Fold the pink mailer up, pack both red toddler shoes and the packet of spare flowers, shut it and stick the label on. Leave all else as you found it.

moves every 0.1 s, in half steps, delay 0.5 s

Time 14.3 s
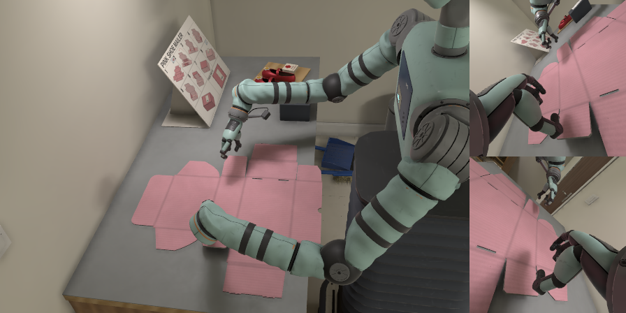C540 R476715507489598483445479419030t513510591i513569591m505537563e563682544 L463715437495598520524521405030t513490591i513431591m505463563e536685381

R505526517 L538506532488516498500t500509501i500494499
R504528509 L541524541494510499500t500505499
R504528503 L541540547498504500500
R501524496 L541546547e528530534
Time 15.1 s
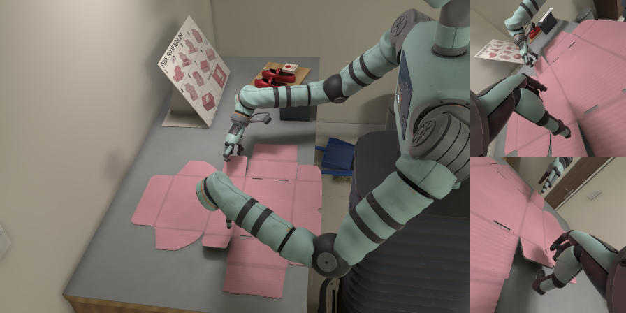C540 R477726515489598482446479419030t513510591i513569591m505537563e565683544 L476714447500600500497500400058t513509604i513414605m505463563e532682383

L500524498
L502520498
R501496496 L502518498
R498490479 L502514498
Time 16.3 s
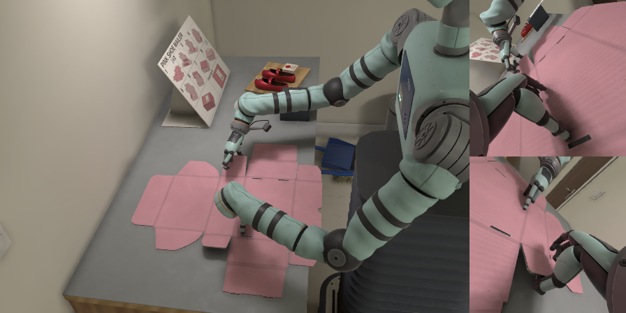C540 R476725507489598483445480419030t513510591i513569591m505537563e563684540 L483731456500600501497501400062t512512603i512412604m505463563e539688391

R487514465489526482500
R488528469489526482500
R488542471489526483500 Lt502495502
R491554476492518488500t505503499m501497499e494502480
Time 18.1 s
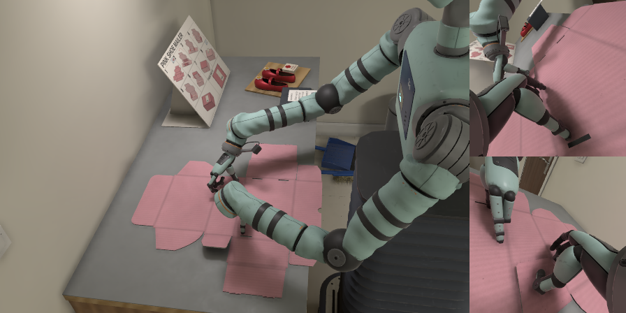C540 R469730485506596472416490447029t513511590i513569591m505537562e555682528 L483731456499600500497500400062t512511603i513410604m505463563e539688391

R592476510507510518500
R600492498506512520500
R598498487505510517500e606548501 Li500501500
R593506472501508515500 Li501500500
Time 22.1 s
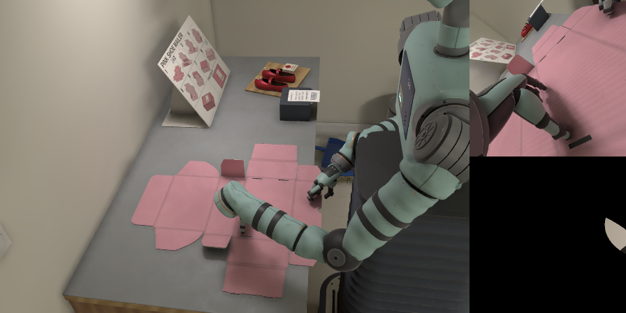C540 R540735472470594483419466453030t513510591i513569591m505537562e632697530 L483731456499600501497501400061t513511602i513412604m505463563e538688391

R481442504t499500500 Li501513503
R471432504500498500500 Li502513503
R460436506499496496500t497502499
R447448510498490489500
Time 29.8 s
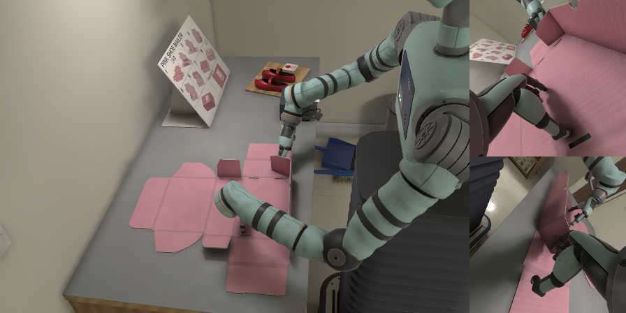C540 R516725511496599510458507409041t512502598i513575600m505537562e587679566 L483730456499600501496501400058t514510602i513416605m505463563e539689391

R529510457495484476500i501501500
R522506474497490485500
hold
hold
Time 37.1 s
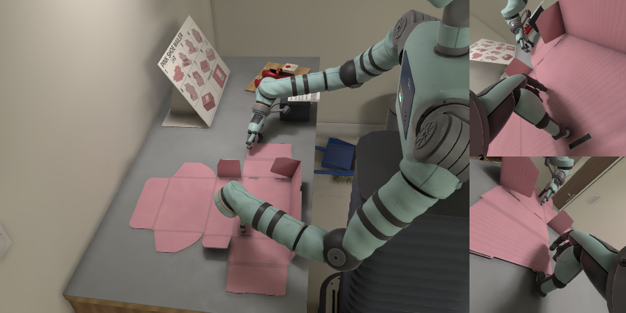C540 R495732537487597480449477417033t510507591i513569592m506537562e580681561 L483730457499600502496501400056t514509602i512417605m505463563e538689391

R495460476t505507497
R496458471
R497458473t500499500
R496462471t498497501
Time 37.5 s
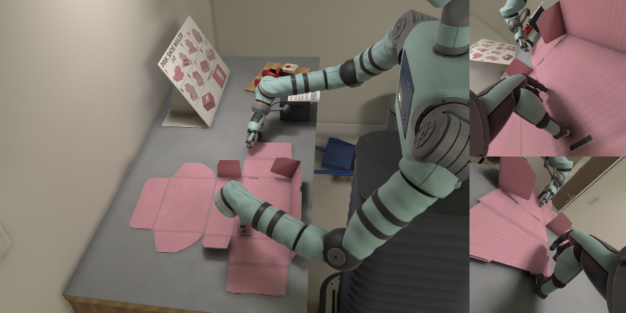C540 R494729536487597480450476417034t510506592i513569592m506537562e580680561 L483730457500600502496502400056t515509602i513418605m505463563e539689391

R493466466 Lt501498500i501509501
R494468460
R495472462
R499478496
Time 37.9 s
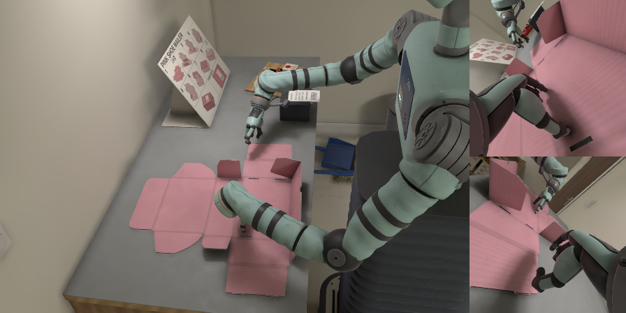C540 R494721531487597480449476417027t515513590i513569592m506537562e580679564 L483730456499600502496501400055t515508603i513418605m505463563e539689391

R501488533
R506514552 Li501509502
R506540558
R506554552
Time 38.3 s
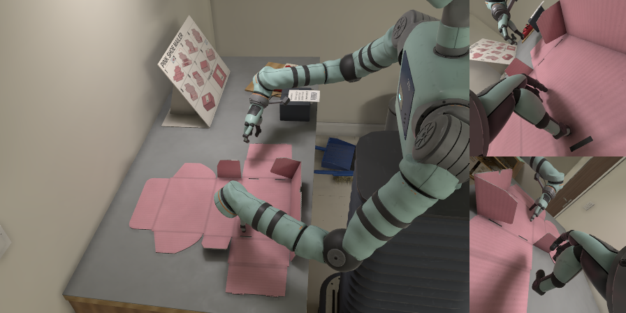C540 R493714523487597480449476417030t513510591i513569592m506537562e579677564 L483730456499600502496502400055t515508602i513418605m505463563e539689391

R504560540
R502560523
R500554510
R502530502 Li502508502
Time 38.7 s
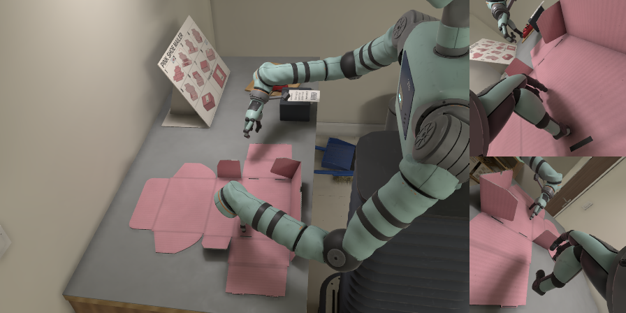C540 R494716533487597479449475417031t513510591i513569592m506537562e581676566 L483730456499600502497502400055t515508602i513418605m505463563e539689391

R500508500
hold
hold
Li501508501
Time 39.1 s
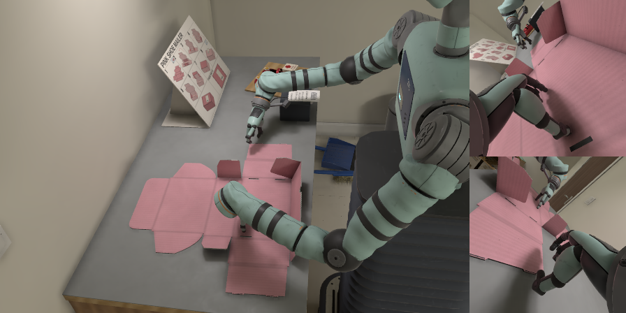C540 R495728539487597479450475417031t513510591i513569592m506537562e580679563 L483730456499600502497502400055t515508602i513418605m505463563e539689391

Li501507501
hold
hold
Li501507501
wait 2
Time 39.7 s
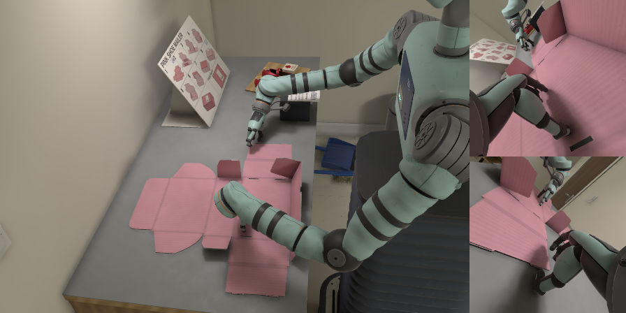C540 R495731539487597479449476417031t513510591i513569592m506537562e580680562 L483730456499600502497502400055t516508602i513418606m505463563e539689391

hold
hold
Li501508502
hold
Li501509502
hold
Li501508501
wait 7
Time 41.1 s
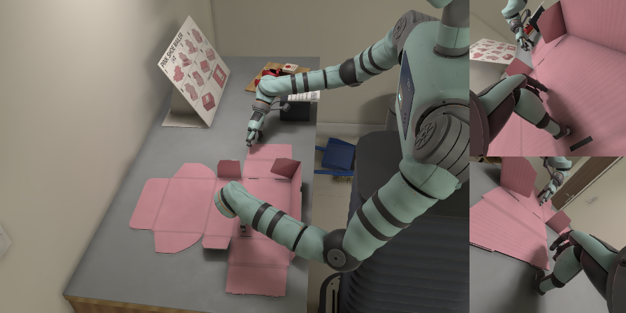C540 R495731539487597479449476417031t513510591i513569592m506537562e580680562 L483730456499600502497502400055t516508602i513418605m505463563e539689391

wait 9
R499506494
R500512490
R499508485
R498504481
R498504479
R498504481
R497506483 Li502508502
Rt504503499
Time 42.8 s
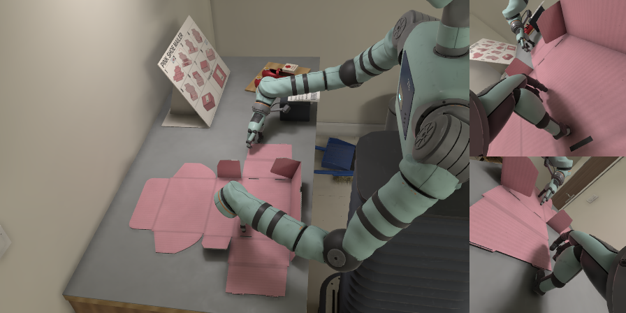C540 R495732538487597480449476417031t512510591i513569592m506537562e580681561 L483730456499600502497502400055t515508602i513418605m505463563e539689391

Rt504504499
Rt505505499
Rt506505499
Rt506506499
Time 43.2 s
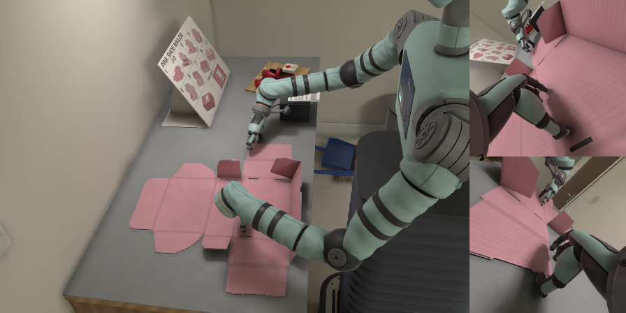C540 R495732536487597480449477417033t510508591i513569592m506537562e580681561 L483730456499600502497502400055t515508602i513418605m505463563e539689391

Rt507506499 Li502506501
hold
Rt507506498
Rt507506498 Li502505501
hold
R497504485 Li502503501
hold
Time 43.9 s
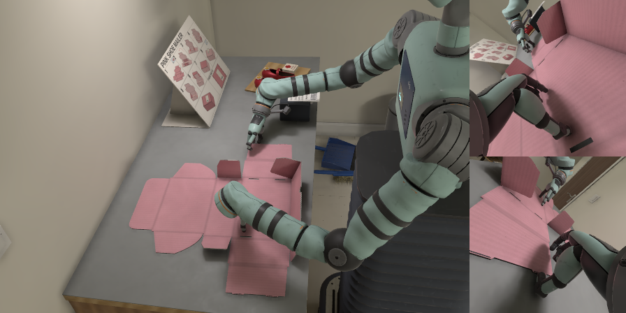C540 R495732536487597481450477417032t511508591i513569592m506537562e580681561 L483730456499600502497502400054t515508602i513419606m505463563e539689391

Rt507505498
hold
Lt502498501i503502500
Li503501500
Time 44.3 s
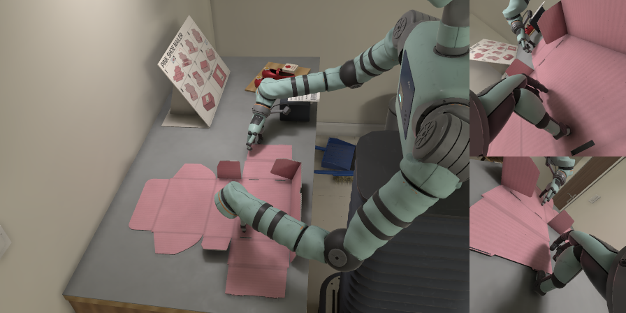C540 R495732536487597481450477417030t512510591i513569592m506537562e580681561 L483730456499600503497503400054t516508602i513420606m505463563e539689391

hold
Lt501497500i502500500
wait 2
Lt502498501
hold
Rt505504498 Li502501501
Lt501497501
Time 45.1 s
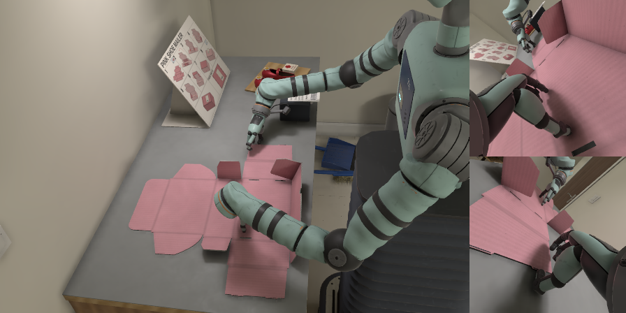C540 R495732536487597480450477417030t513511591i513569592m506537562e580681561 L483730456499600502497502400054t516508602i514420606m505463563e539689391

Lt501498500i502501501
Rt505503498
Lt502499499
Lt501498500i501500500
Lt501499500
Rt504503498 Li501499500
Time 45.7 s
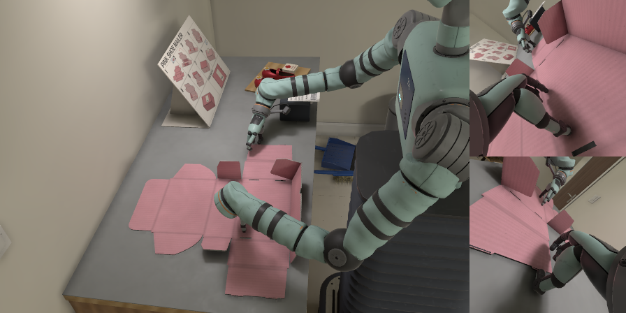C540 R495732536487597480450477417030t513511591i513569592m506537562e580681561 L483730456499600502497502400053t516508603i514421606m505463563e539689391

Lt501498500
Lt503498500
Li502498499
R497498485t504502498
R497490485 Li502497499
R497480485
R497474483t503503498 Li501498500
R498468479 Li501499500
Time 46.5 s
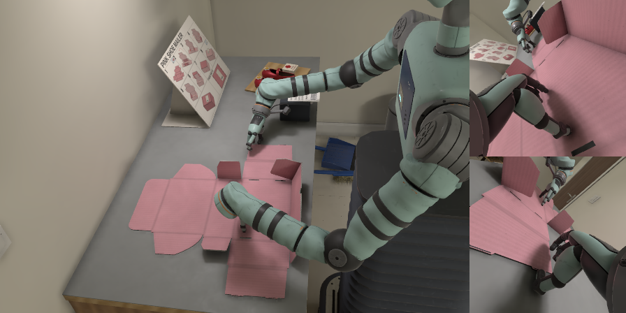C540 R495732536487597480450477417030t513510591i513569592m506537562e580681561 L483730456499600502497502400053t516508602i513421606m505463563e539689390

R497464477 Lt502498500
R494460470 Li501500501
R493460464t503504498 Li501501501
R494464458 Li501502501
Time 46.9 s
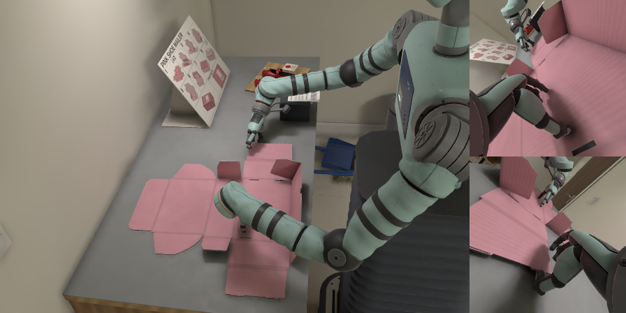C540 R494730535487597480450476417031t513509591i513569592m506537562e580680561 L483730456500600502497502400054t517508602i514420605m505463563e539689390

R493470452
R492476449
R492482449
R494488478 Lt501499500
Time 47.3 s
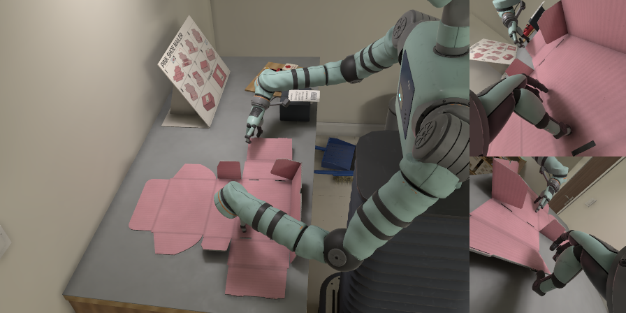C540 R494721532487597480450477417031t513509591i513569592m506537562e581678564 L483730456499600502497502400053t517508602i513420606m505463563e539689391

R500490518t502498500e507500504 Lt502499501
R505506546t500497501
R506534558t498496501
R507550557 Lt501499500
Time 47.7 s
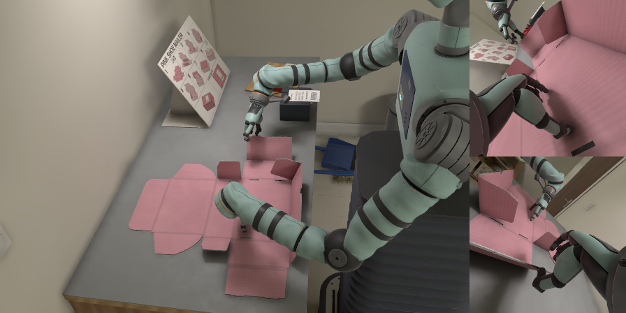C540 R493713524487597480450477417026t514514590i513569592m506537562e579676565 L483730456499600502497502400053t516507602i513420606m505463563e539689391

R505558546
R502560529t499499500 Lt500499500
R502558513
R499538504
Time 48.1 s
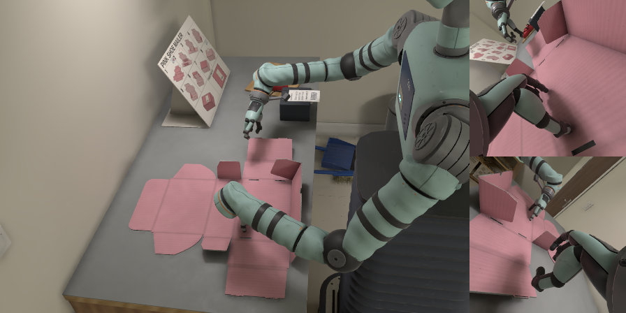C540 R494714529487597479450476417028t515513590i513569592m506537562e580676566 L483730456499600502497502400053t517507603i513420606m505463563e539689391

R500514500
Rm499500500 Lt502499500i501502501
hold
R498498500
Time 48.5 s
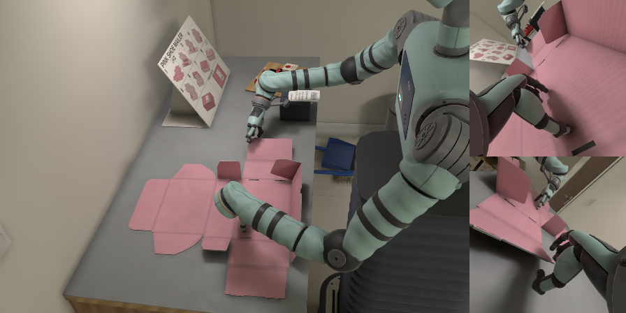C540 R495729538487597479450475417030t513510591i513569592m506537562e580680562 L483730456499600502497502400053t517507603i513420606m505463563e539689391

hold
Lt500499500
R496498501 Lt502500500i501501500
Lt500499500
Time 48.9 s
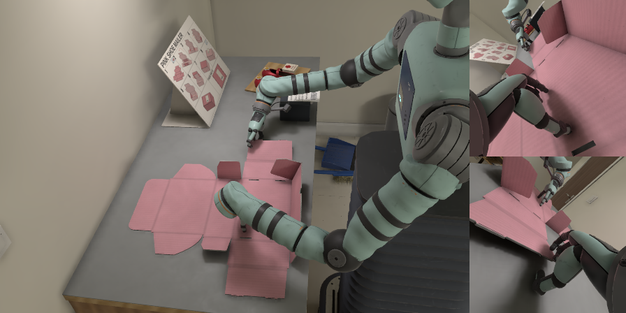C540 R495731538487597479449476417030t513510591i513569592m505537562e580681561 L483730456499600502497502400052t517507603i513421606m505463563e539689391

Lt502500500i500500499
Lt500499500i500499500
Lt502499500
Lt500499500
Lt502500500
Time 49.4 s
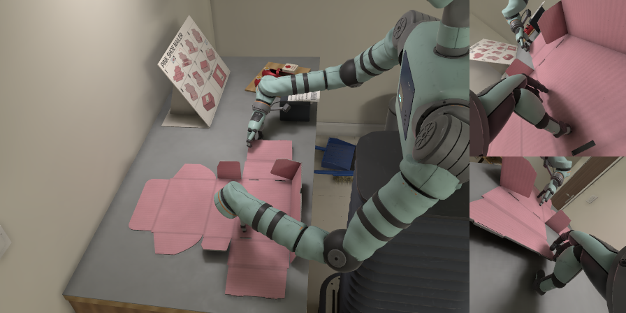C540 R495731538487597479449476417030t513510591i513569592m505537562e580680561 L483730456499600502497502400052t517507603i513420606m505463563e539689391

Lt501500500
Lt502500500i501499499
Lt501500500i501498499
Lt502500500
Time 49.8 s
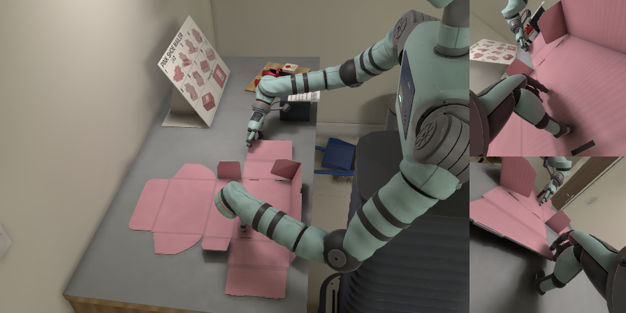C540 R495731538487597479449476417030t513510591i513569592m505537562e580680561 L483730456499600502497502400052t517507603i513420606m505463563e539689391

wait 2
Lt500499500i501499500
Lt502499500i501500500
Lt500499500
Lt502500501i501501501
Lt500499500i501502501
Lt501499500i501502501
Li501502501
hold
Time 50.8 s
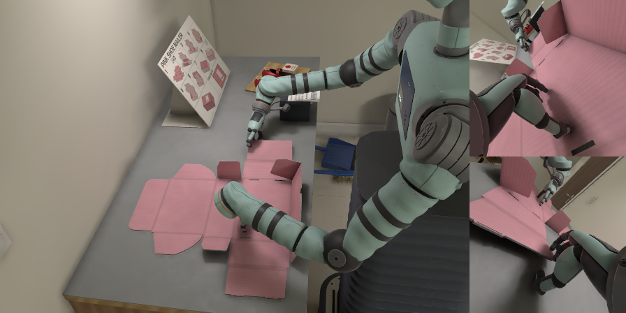C540 R495731538487597479449476417030t513510591i513569592m505537562e580680561 L483730456499600502497502400053t517507603i513420606m505463563e539689391

Lt502499501i501503501
Lt501499500
Li501502500
Lt501499500
Lt502499501i501501500
Lt501499500
Lt501499500
Lt501499500
Lt502498501
Lt501499501i501502501
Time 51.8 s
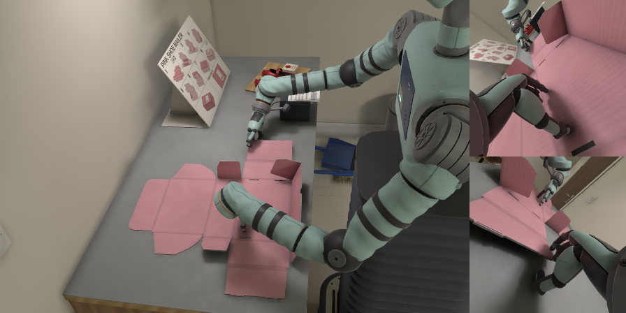C540 R495731538487597479449476417030t513510591i513569592m505537562e580680561 L483730456499600502497502400053t517507603i513420606m505463563e539689391

hold
Lt501499500
Rt500502500i500498500 Li501502500
R498500489t500505500i500495500 Li501501500
R496500479
R495500473t501505500i501495500 Lt501499500
R498498471i501495500
R504492480495498503500i501495500 Lt502499500
